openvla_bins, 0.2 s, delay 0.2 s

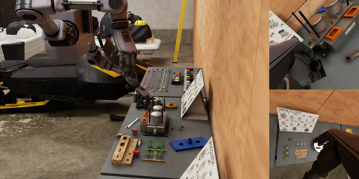R -50 -99 1187, -33 75 57, 63 63 -46, 96, tips 15 -12 123, 26 105 124, 5 106 125, -16 106 122, -40 102 103. L 62 115 2283, 1 94 34, -89 -15 44, 26, tips 14 -26 124, 22 -67 126, 5 -68 125, -12 -41 58, -27 -38 54. Base. Camera 1753, -2 -94 -33

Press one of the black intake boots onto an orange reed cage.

128 128 128 128 128 128 255 128 128 128 128 128 128 128 128 128 128 128 128 128 128 128 130 125 113 126 81 110 29 128 128 128 128 128 128 128 128 128 128 128 128 128 128 128 128 128 128
